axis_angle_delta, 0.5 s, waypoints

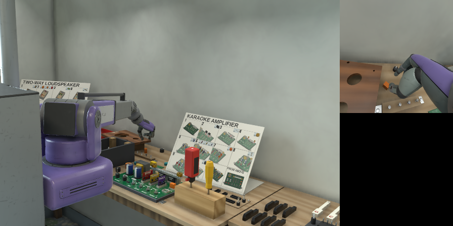R 807 459 89, 16 28 -95, 86 -51 0, 8, tips 15 28 122, 15 67 123, 6 36 87, -9 32 78, -18 32 70. Base. Camera -557 -982 646, 72 67 -21, 69 -73 3

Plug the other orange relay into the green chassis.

position: 0.6 0.9 -4.0; rotation: 0.60 -0.56 0.57 1.1; gripper: 0.9; thumb: 0.0 -0.1 0.0; index: 0.0 0.0 0.0; middle: 0.0 0.0 0.0; ring: 0.0 -0.1 -0.1; little: 0.1 0.1 0.1
base: 0.0 0.0 0.0
